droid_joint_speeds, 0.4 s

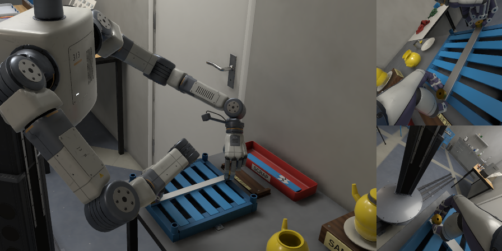R joints 42 13 -78 90 80 -81 -81, 311 54 819, 0 -1 -100, -87 50 0, 19, tips 14 30 124, 25 65 125, 7 63 124, -10 40 59, -21 40 53. L joints 37 44 -52 74 93 -62 -71, 532 249 820, -1 0 -100, -18 98 0, 34, tips 15 -23 124, 24 -71 125, 6 -72 125, -10 -41 65, -22 -40 57. Torso joints 788. Base. Camera 569 -1024 1663, -13 88 -47, 98 17 5

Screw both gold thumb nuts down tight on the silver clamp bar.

[-0.41, 0.34, 0.22, 0.55, -0.80, 0.64, 1.51, 0.96, 0.002, 0.001, 0.000, -0.001, 0.001, 0.000, -0.001, 0.003, 0.003, 0.000, 0.002, -0.004, -0.001, 0.003, -0.005, -0.50, 0.10, 0.30, 0.65, -1.46, 0.54, 2.37, 0.64, 0.000, 0.000, 0.000, 0.000, 0.000, 0.000, 0.000, 0.000, 0.000, 0.000, 0.000, 0.003, -0.002, 0.000, 0.003, -0.001, 0.000, 0.000, 0.000]
